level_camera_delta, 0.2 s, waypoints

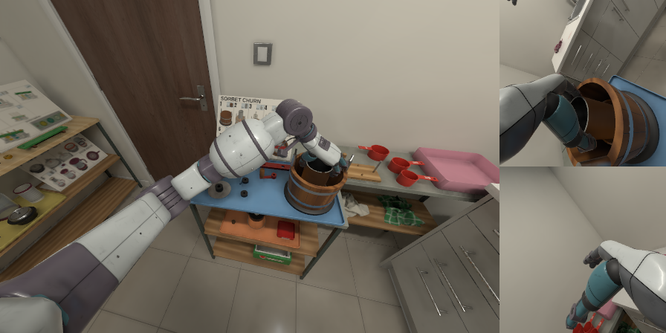R 670 117 125, -13 19 97, 94 -30 18, 119, tips 21 -14 152, 30 130 154, 6 130 155. L 254 423 451, 17 91 39, -91 0 40, 88, tips 22 -4 154, 30 -112 155, 5 -112 154. Base. Head 10 43. Camera 589, 0 68 73, 100 0 0

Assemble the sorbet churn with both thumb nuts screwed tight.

R500500500t500500500 L500499500500500500485t499474499i500517500m501508500 B500500500
